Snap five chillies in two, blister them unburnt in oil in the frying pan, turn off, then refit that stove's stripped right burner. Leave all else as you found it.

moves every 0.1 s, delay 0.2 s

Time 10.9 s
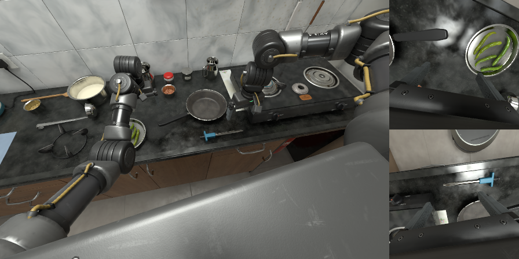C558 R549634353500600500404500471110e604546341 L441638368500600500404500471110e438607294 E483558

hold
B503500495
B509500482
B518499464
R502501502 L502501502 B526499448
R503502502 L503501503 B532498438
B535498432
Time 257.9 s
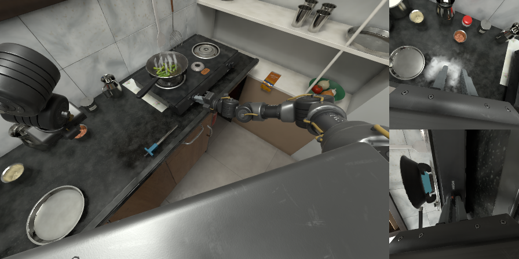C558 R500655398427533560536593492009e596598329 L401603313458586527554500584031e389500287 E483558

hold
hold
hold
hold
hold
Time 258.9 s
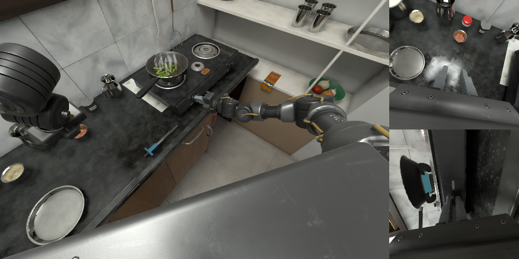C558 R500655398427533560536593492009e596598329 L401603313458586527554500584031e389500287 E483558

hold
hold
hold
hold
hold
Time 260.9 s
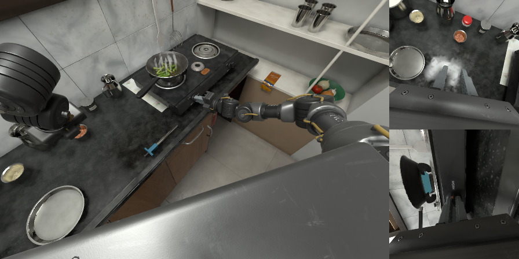C558 R500655398427533560536593492009e596598329 L401603313458586527554500584031e389500287 E483558

hold
hold
hold
hold
hold
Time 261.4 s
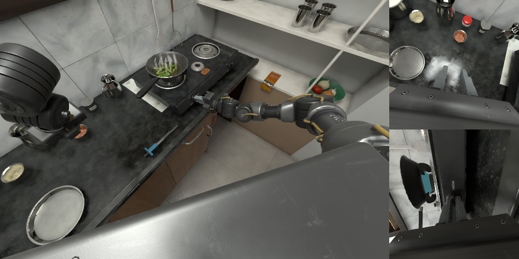C558 R500655398427533560536593492009e596598329 L401603313458586527554500584031e389500287 E483558

hold
hold
hold
hold
hold
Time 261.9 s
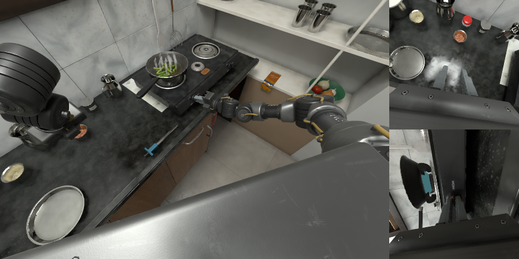C558 R500655398427533560536593492009e596598329 L401603313458586527554500584031e389500287 E483558

hold
hold
hold
hold
hold
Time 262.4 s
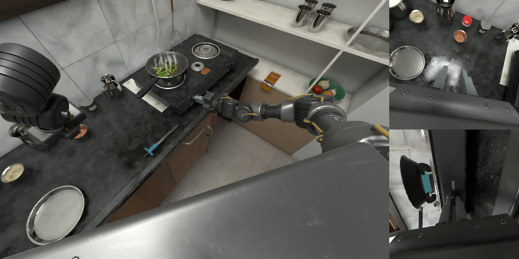C558 R500655398427533560536593492009e596598329 L401603313458586527554500584031e389500287 E483558

hold
hold
hold
hold
hold
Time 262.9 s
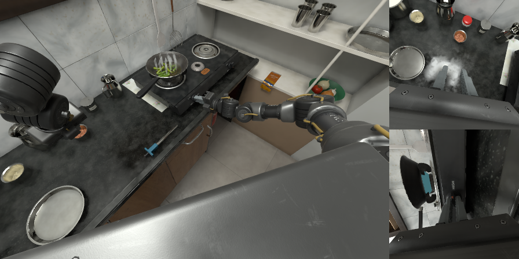C558 R500655398427533560536593492009e596598329 L401603313458586527554500584031e389500287 E483558

hold
hold
hold
hold
hold
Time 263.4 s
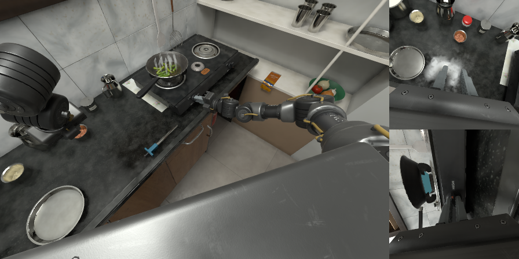C558 R500655398427533560536593492009e596598329 L401603313458586527554500584031e389500287 E483558

hold
hold
hold
hold
hold
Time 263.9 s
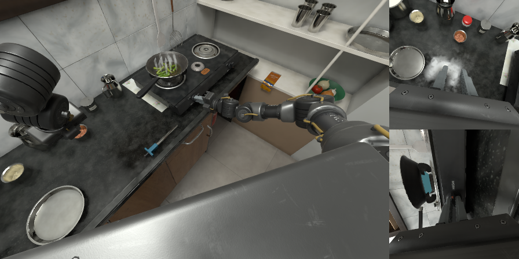C558 R500655398427533560536593492009e596598329 L401603313458586527554500584031e389500287 E483558

hold
hold
hold
hold
hold
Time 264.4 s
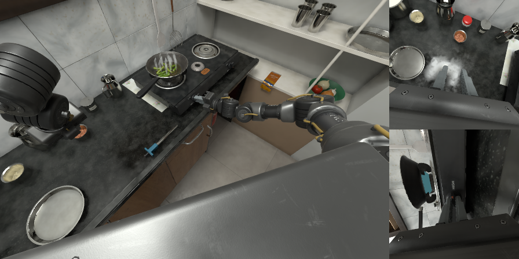C558 R500655398427533560536593492009e596598329 L401603313458586527554500584031e389500287 E483558

hold
hold
hold
hold
hold
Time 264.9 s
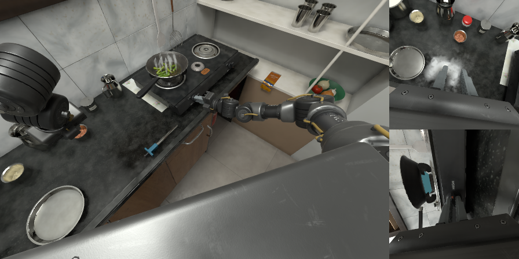C558 R500655398427533560536593492009e596598329 L401603313458586527554500584031e389500287 E483558

hold
hold
hold
hold
hold
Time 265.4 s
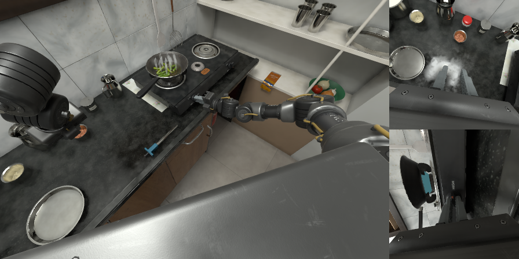C558 R500655398427533560536593492009e596598329 L401603313458586527554500584031e389500287 E483558

hold
hold
hold
hold
hold
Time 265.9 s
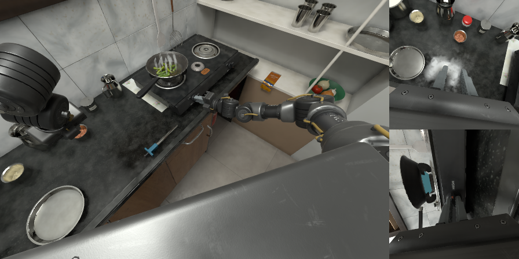C558 R500655398427533560536593492009e596598329 L401603313458586527554500584031e389500287 E483558

hold
hold
hold
hold
hold
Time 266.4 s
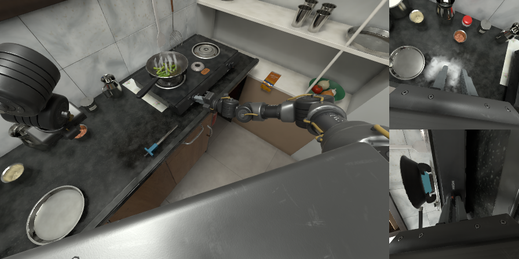C558 R500655398427533560536593492009e596598329 L401603313458586527554500584031e389500287 E483558

hold
hold
hold
hold
hold
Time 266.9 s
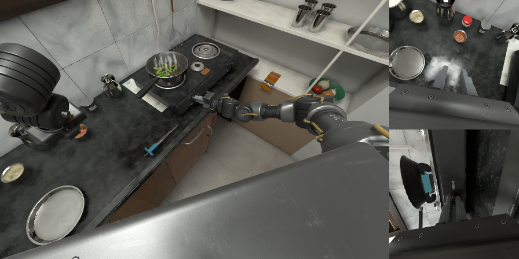C558 R500655398427533560536593492009e596598329 L401603313458586527554500584031e389500287 E483558

hold
hold
hold
hold
hold
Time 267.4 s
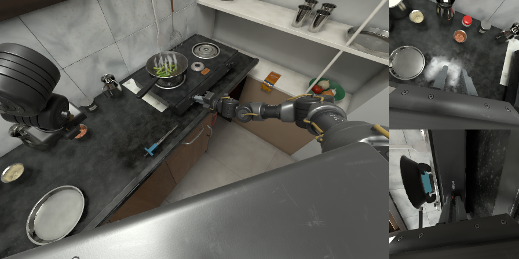C558 R500655398427533560536593492009e596598329 L401603313458586527554500584031e389500287 E483558

hold
hold
hold
hold
hold
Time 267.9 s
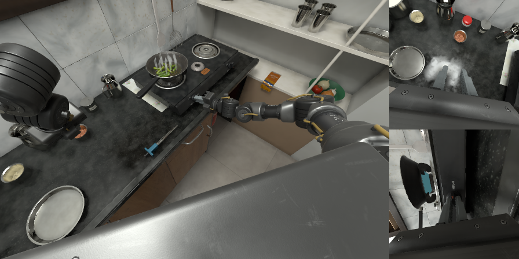C558 R500655398427533560536593492009e596598329 L401603313458586527554500584031e389500287 E483558

hold
hold
hold
hold
hold
